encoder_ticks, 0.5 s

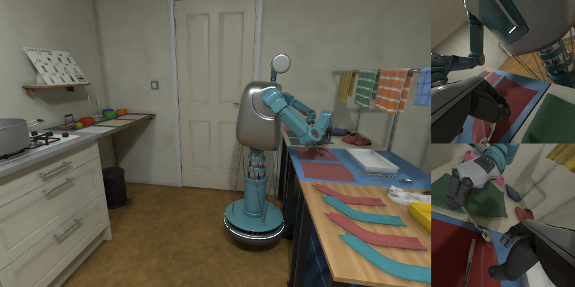R joints 52 10 -55 99 41 -76 4, 470 50 862, 0 -1 -100, 51 86 -1, 54, tips 15 13 124, 21 81 125, 4 81 125. L joints 76 61 -96 111 123 -47 -80, 352 155 839, -6 -23 -97, 24 94 -23, 0, tips 14 -43 124, 17 -53 125, 6 -45 63. Torso joints 278. Base. Camera 2 -1649 1322, -18 94 -29, 98 18 0
2637,2167,1425,3169,2513,1178,2089,54,15,13,124,21,81,125,4,81,125,2910,2737,958,3311,3449,1511,1141,0,14,-43,124,17,-53,125,6,-45,63,278,0,0,2048

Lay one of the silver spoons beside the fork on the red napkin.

2679,2069,1385,3027,2586,1229,1944,54,15,13,124,21,81,125,4,81,125,2886,2741,990,3279,3516,1476,1067,0,16,-51,121,18,-45,122,6,-45,63,278,0,0,2048
